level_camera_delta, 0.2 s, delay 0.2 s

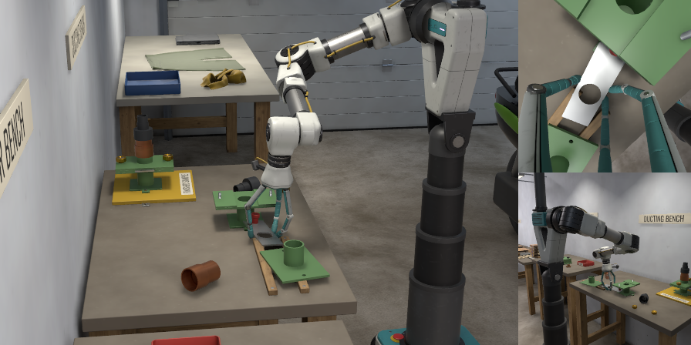R 34 872 1991, -8 99 8, 96 5 29, 44, tips 0 -57 201, 12 8 201, -12 8 201. Camera 1707, 0 33 94, 100 0 0

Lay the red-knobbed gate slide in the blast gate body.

R498493497500500500485t500512500i499490498m501490498
